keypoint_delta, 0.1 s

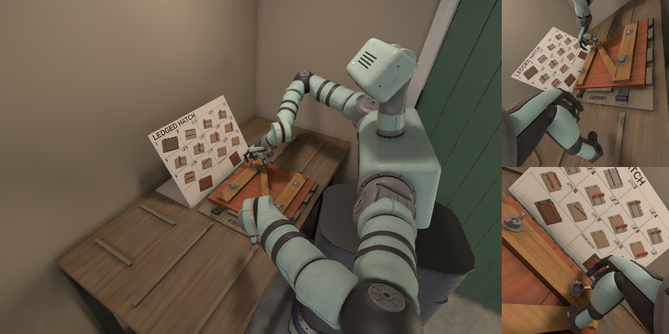R 25 646 879, 1 100 2, -85 -1 52, 40, tips 13 4 97, 12 76 99, 6 36 62. L 0 591 479, 0 100 0, 38 0 -93, 27, tips 13 -12 91, 13 -67 91, 6 -37 62. Base. Camera 713, 1 60 80, 100 -1 0

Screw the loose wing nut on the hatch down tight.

R506500496504501496496501500t500496505i500503505m500500500 L500500500498500504502500496t501500500i500500500m500500500 B500500500
